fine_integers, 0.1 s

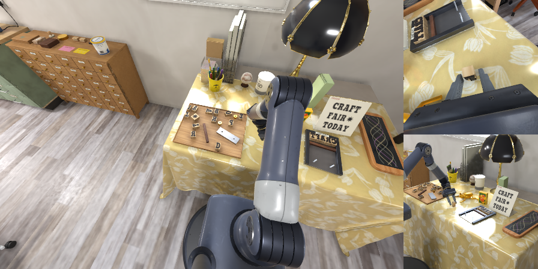R 538 -102 27, -16 -68 -71, -97 23 -1, 38. Base. Camera 10 172 751, 54 15 -83, 26 -96 0
53792,-10205,2720,15230,-19340,6302,3808,0,0,0

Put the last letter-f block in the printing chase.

53741,-10405,2652,15239,-19347,6283,3808,1,9,-1
